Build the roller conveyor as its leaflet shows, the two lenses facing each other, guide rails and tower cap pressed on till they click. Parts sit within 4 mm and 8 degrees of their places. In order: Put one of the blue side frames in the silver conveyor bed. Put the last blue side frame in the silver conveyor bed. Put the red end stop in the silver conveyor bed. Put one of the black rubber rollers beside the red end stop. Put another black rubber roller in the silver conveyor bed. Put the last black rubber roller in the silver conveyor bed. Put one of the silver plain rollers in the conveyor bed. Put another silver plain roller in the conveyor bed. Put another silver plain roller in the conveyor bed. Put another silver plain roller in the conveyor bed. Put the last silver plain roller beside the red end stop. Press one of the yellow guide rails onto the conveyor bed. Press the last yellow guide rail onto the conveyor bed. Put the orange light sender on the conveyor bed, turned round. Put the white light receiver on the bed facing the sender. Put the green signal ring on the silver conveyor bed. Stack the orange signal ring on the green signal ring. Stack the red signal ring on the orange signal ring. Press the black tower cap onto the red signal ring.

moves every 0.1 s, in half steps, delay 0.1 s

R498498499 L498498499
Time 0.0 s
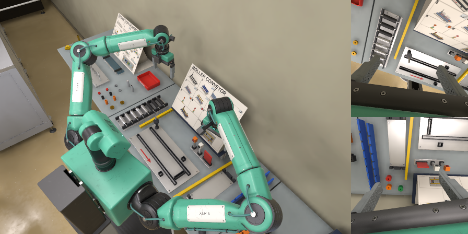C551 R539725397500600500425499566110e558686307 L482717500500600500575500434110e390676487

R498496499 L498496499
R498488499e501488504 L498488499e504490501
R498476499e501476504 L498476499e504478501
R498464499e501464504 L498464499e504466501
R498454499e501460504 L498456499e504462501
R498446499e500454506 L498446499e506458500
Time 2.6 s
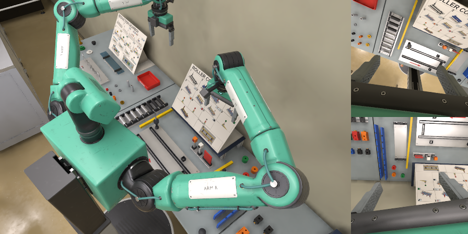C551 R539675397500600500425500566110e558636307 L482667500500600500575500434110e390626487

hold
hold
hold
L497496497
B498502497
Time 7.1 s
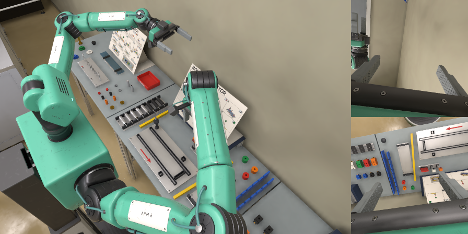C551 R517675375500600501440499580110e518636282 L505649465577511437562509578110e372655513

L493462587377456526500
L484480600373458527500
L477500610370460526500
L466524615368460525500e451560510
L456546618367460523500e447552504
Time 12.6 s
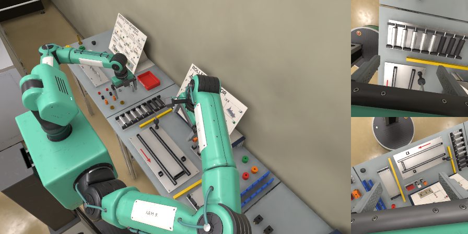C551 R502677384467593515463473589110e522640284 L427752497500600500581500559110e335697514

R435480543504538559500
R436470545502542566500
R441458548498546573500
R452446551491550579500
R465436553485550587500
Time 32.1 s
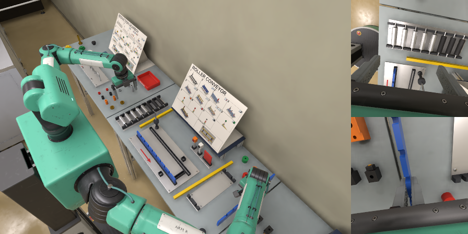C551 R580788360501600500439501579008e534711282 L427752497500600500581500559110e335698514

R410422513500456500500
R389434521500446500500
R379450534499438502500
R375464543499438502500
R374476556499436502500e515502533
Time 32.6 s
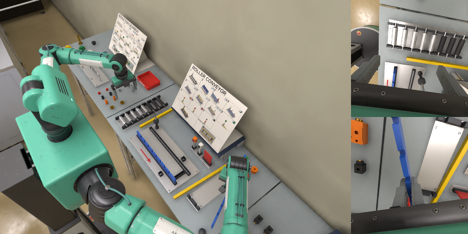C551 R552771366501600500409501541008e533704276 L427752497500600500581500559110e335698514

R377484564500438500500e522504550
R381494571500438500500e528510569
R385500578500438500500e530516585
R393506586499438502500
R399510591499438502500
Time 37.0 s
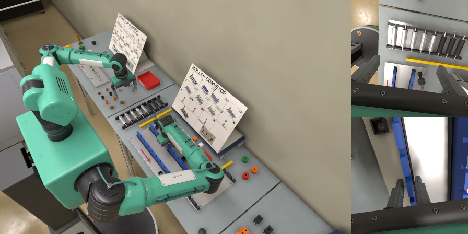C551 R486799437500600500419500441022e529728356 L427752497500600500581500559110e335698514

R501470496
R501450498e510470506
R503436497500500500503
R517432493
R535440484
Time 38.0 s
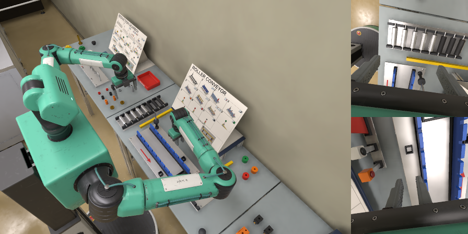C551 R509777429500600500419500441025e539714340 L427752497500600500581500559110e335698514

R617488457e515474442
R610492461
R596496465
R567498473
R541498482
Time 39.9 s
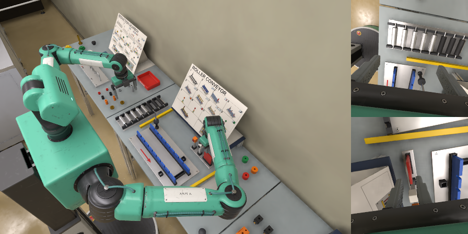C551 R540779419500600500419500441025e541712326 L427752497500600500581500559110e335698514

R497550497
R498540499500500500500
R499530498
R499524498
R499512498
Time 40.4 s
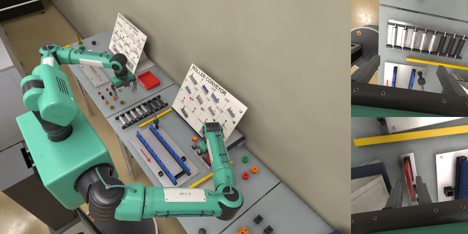C551 R540789419500600499419499442025e540717327 L427752497500600500581500559110e335698514

hold
hold
R499498496500500500475
hold
hold
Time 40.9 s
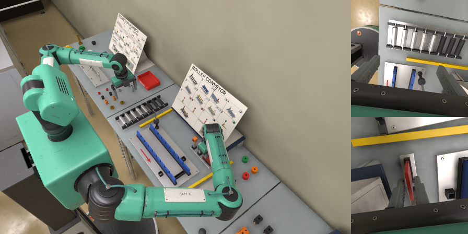C551 R540791419500600499419499442008e540718328 L427752497500600500581500559110e335698514

hold
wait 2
R499486498
R499470498e504482501
R498450494500498500500e507472496
R495436489500492500500e507470490
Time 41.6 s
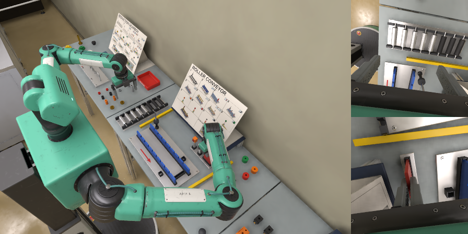C551 R540787419500600499419499442005e541714327 L427752497500600500581500559110e335698514

R492438477500476500500e507472479
R486448464500462500500e506472471
R476460453501448502500
R467462449501438502500
R458470447500434500500
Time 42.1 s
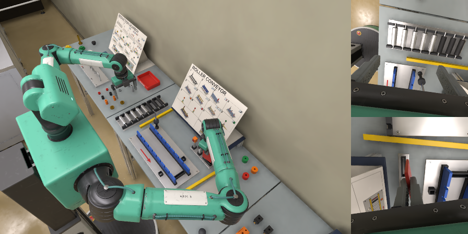C551 R537775412500600500436500423005e542708320 L427752497500600500581500559110e335698514

R452474449500434500500
R447480452500434500500
R443482460499434502500
R436488466499434502500e500490485
R432492473500434500500e501490496
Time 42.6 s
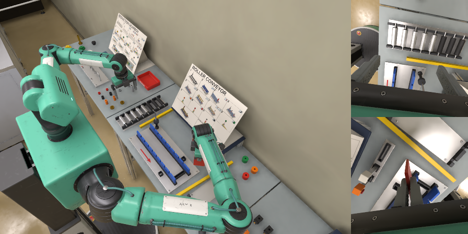C551 R523768400500600500497500400005e542704309 L427752497500600500581500559110e335698514

R431498482500434500500e502492508
R430504488501436502500
R434512496501442502500
R440520500500452500500
R459524503500470500500
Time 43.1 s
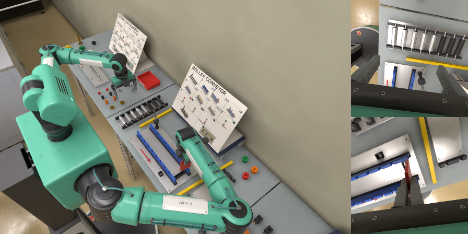C551 R507769396500600500547500411005e542704311 L427752497500600500581500559110e335698514

R478524502500486500500
R491516498
hold
hold
hold
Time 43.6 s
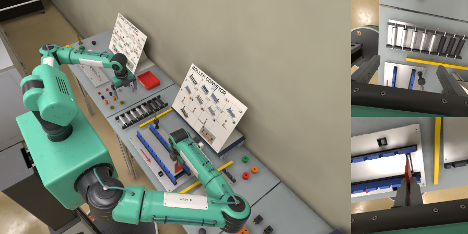C551 R501774397500600499559499419005e542707315 L427752497500600500581500559110e335698514

R501512498502500499500
R501526498503500497500
R501538496
R499542496
R499538498
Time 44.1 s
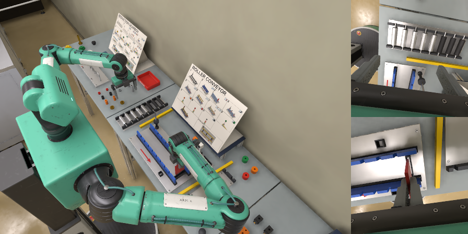C551 R502780397501600501559500419005e542710314 L427752497500600500581500559110e335698514

R499530498
R499524498
R499524498
R499530498
R501536498
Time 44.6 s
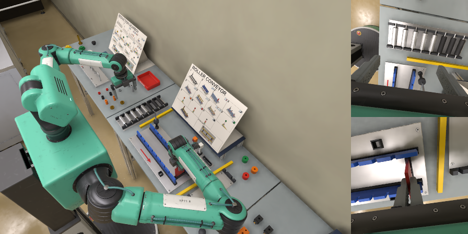C551 R501785397503600501559499419005e541713315 L426751497500600500581500559110e335698514

R504536499
hold
hold
hold
R508502500
R508476500
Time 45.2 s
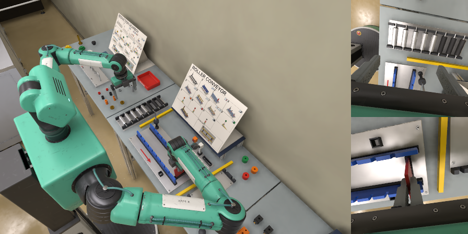C551 R501786397503600501559499419005e541714315 L426752497500600500581500559110e335698514

R504454501
R497440497
R495446495
R496460495
R499480498e503484503
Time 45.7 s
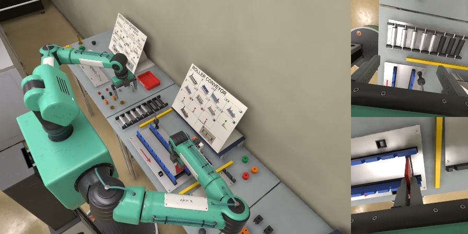C551 R502777397502600501559500419005e542709314 L427752497500600500581500559110e335698514

hold
hold
R499498498
hold
R497510497499500502500
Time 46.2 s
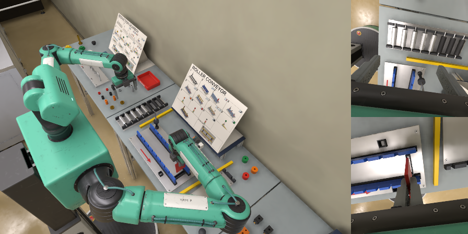C551 R502774397501600501559500419005e542707314 L427752497500600500581500559110e335698514

R499526498497500505500
R499538498497500503500
R499544498
R497538497500500500500
R499528496
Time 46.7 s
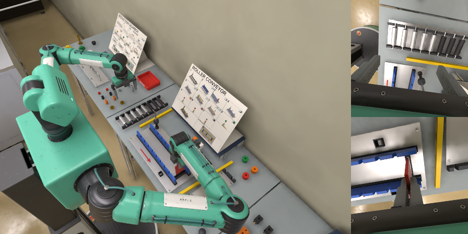C551 R502781397499600499559499419005e542711315 L427752497500600500581500559110e335698514

R499524498
R499524498500500500500
R499524498
R499530496
R501532498
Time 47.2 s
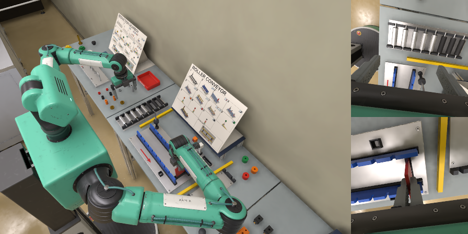C551 R501786397501600499558499419005e541713315 L426751497500600500581500559110e335698514

R501532498
hold
hold
R503504497
R503476495
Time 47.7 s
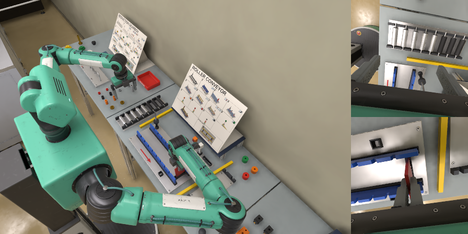C551 R501786397501600499558499419005e541713316 L426752497500600500581500559110e335698514

R501454498
R497440497
R495450495
R496462495
R499480498
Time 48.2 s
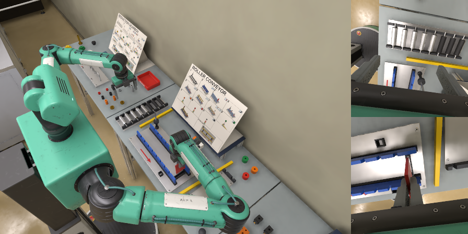C551 R501776397499600499559500419005e542708315 L426751497500600500581500559110e335698514

hold
hold
hold
R499510496497500505500
R499524496493500510500e500506506
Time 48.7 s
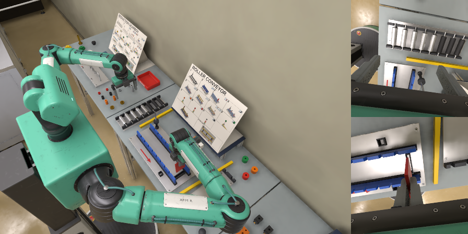C551 R502774397499600498559500419005e542708315 L427752497500600500581500559110e335698514

R501538498493500510500
R499544498
R498540499499500502500
R497532497
R499526496
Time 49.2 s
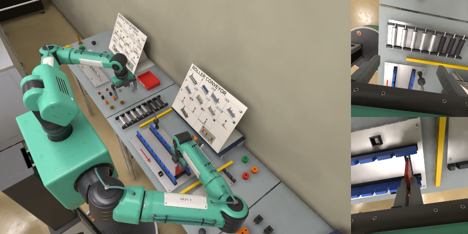C551 R502783397493600494559499419005e541712316 L427752497500600500581500559110e335698514

R499526498
R499524498
R499520498
R501510498
hold
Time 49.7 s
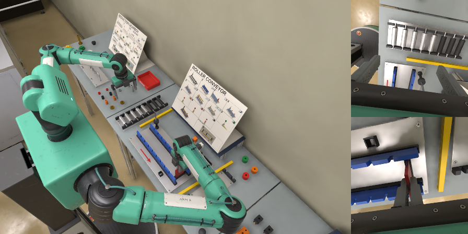C551 R502790397492600494559499419005e541715317 L427752497500600500581500559110e335698514

R501500498
hold
R499500498499500498515
hold
hold
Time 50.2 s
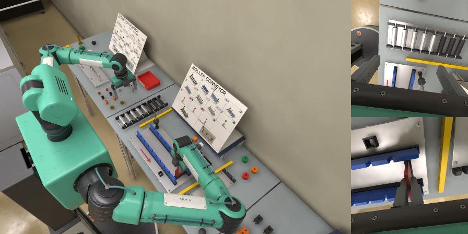C551 R502790397493600494559499419017e541715317 L427752497500600500581500559110e335698514

R499500498
R499498498 L499500498500500500460
R499486498 L507504502500500500460
R499470498 L517510510500500500460
R501450498 L534524524500500500460
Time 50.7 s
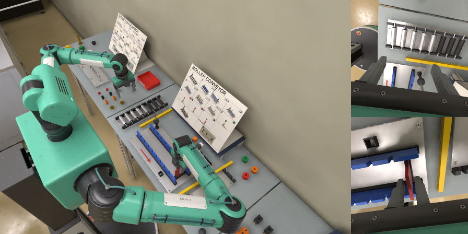C551 R502789397493600494559499419020e541715317 L428753498500600500581500559076e335698514

R506436492502500499516 L550538538500500500462
R525432478502502499500 L567552546
R549436461 L577560551e573526515
R576448444501504498500 L577566553e576526512
R593460430503504495500e488462406 L573568552
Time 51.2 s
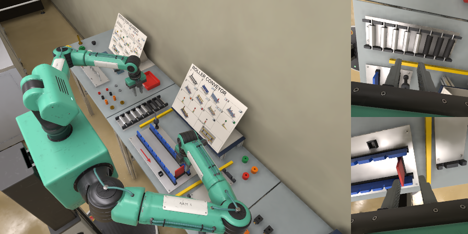C551 R511772391494600495557499418036e542705305 L445767511499600499581501559031e352704518

R601470424503504495500e482462399 L561570541
R605476423503504495500 L544566531
R603482423503504495500 L524552518
R602486426503504495500 L510532507
R595490430503504495500 L502516501
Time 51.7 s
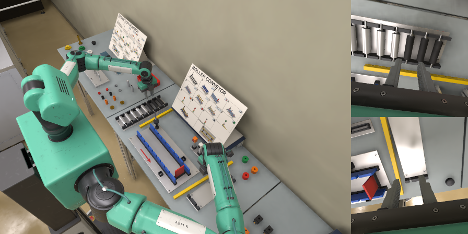C551 R536767373497600498555500416036e537699284 L455782518499600499581501559031e363710518

R582494438501504496500
R558496457
R536498473
R515498487
hold
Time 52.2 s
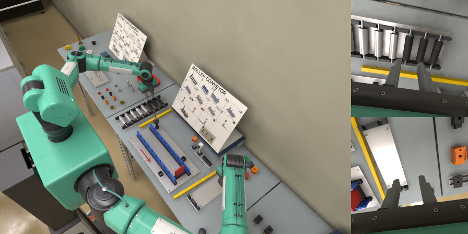C551 R552766361499600499553499415036e531697272 L456783518500600500581500559031e363711518

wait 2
L498498499
R498498501
L496498499
R498498501
hold
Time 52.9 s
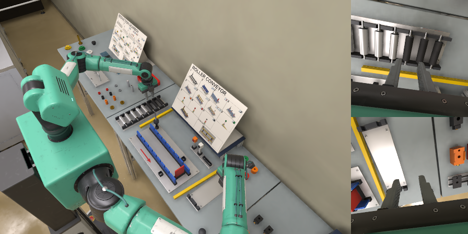C551 R553766361499600499553499415036e531697272 L455783518500600500581500559031e363711518

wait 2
L496508499
L493522498
L491544498
L491558498
L494562500501498498500
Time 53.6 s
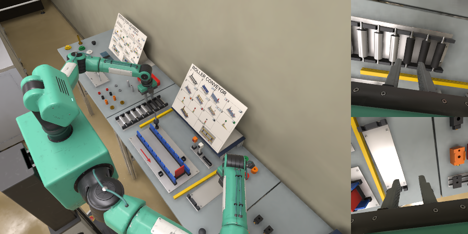C551 R553766361500600499553499415036e531697272 L454788518500600500581501559031e363713518

L498556499
L498546501
L498536501500500500500
L498528499e514508498
L499520498
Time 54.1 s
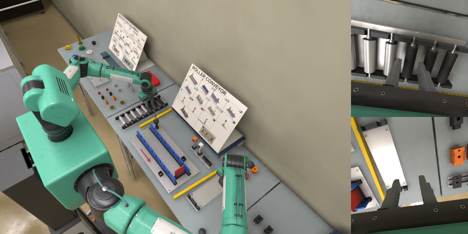C551 R553766361500600499553499415036e531697272 L454802518500600500580500560031e364719516

L499510498
hold
L498498501
L498498501500500500469
hold
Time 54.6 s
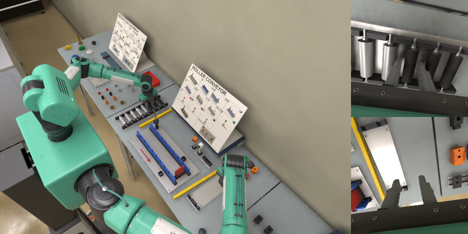C551 R553766361499600499553499415036e531697272 L454805518500600500580500560031e365719516

hold
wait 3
L498484499
L499466498
L508448492
L520440482500504500500
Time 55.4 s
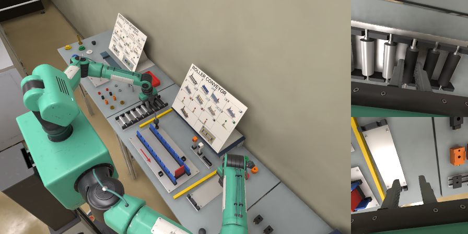C551 R553766361499600499553499415036e531697272 L454802518500600500580500560021e364718516

L548440457498514499500
L577444433495526495500e565496501
L590456413492540494500e580502496
L591462402491550490500e583500493
L584470393490554488500
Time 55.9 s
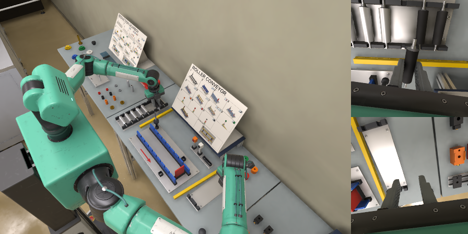C551 R553766361499600499553499415036e531697272 L471787503503600495591499541021e379716516

L576472387492554486500
L568476381492554486500
L563480376494554485500e573514478
L556484372493554483500e572512476
L549484370495554481500e567514473
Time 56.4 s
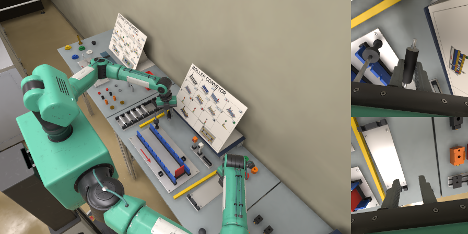C551 R553766361500600499553499415036e531697272 L489782476510599486599490498021e394719513

L539486366495554481500e565514471
L529488365497552480500
L520490364498552478500
L513492361498552478500
L502496360498552478500
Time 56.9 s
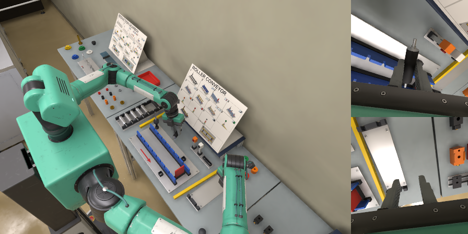C551 R553766361499600499553499415036e531697272 L499779442518595476584473454021e411722505

L493502363498548478500e549520461
L485510373499538482500
L480514393500524485500
L481520426500512492500
L487522460499506496500
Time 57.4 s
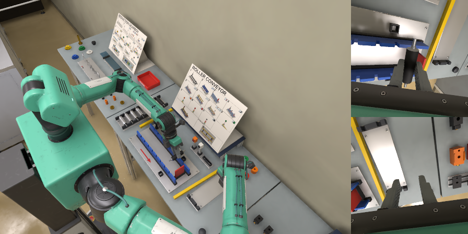C551 R553766361499600499553499415036e531697272 L498781406524591468555460427021e424730494

L491512484
hold
L496498501
hold
L498498501
hold
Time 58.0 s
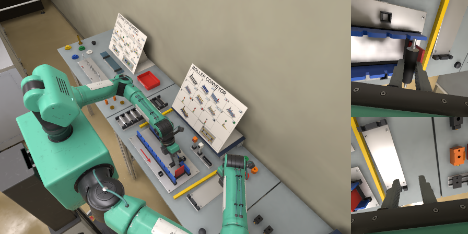C551 R553766361499600499553499415036e531697272 L497783403524591467553459426021e424731493

L499506498
L502518493499498502500
L503530489
L502538493
L499536496
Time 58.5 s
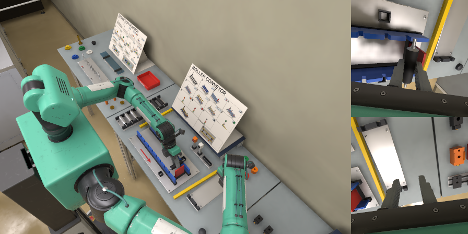C551 R553766361499600499553499415036e531697272 L498788401523591466555459427021e425734491

L496530501e497512497
L496524501e499508496
L498522501e497508497
L498516499e499508496
Le499504498
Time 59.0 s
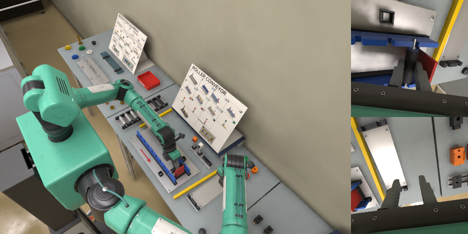C551 R553766361499600499553499415036e531697272 L498796401523591466554459427021e424737490

hold
hold
hold
L498500501500498500510
L498500501500498500506
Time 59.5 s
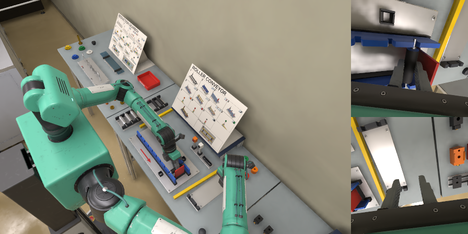C551 R553766361499600499553499415036e531697272 L498796401523591466555459427021e424738490

L498498501
hold
L495490504
L491478507
L489462522
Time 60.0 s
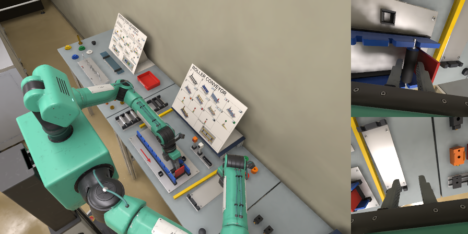C551 R553766361499600499553499415036e531697272 L497795401523591467555459427027e424737490

L487446541498498501500
L489440572500490506504
L492446604499478513500e460454551
L494456626500466516500e452454551
L492466635500456521500e450460545
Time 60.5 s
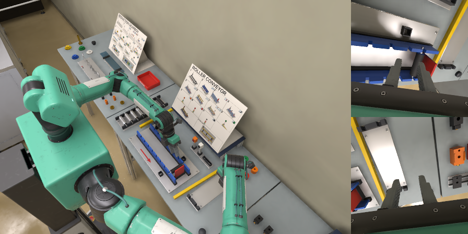C551 R553766361499600499553499415036e531697272 L495782422521593469568463436031e414727502

L489472638500450523500e449462541
L487476639502448522500
L483478638504448522500
L479484639503448520500
L475488640503448520500
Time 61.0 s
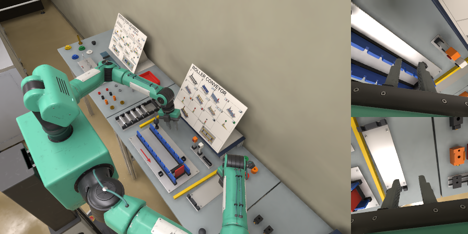C551 R553766361499600499553499415036e531697272 L493777455515596478593479470031e403720510

L470490639505448517500e456474521
L468492638507448517500e458470520
L466496636506448515500
L461502636508448514500
L455504637510446514500
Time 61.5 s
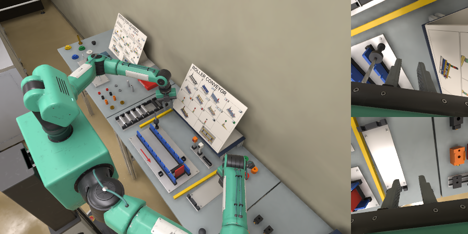C551 R553766361499600499553499415036e531697272 L484775494507599489598496520031e388713516

L452512632510446512500
L449522629510448512500e471492506
L449536614508456508500e478498504
L456550593508468506500e484506500
L465556566505482503500e493518498
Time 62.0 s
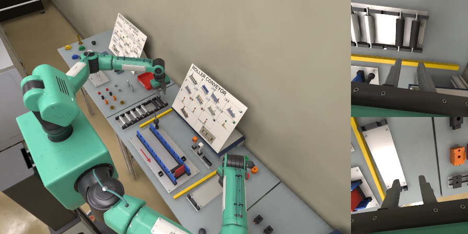C551 R553766361500600499553499415036e531697272 L473781523501600497583501556031e381712517

L482548532504492501500
L493530510
hold
L498500499
hold
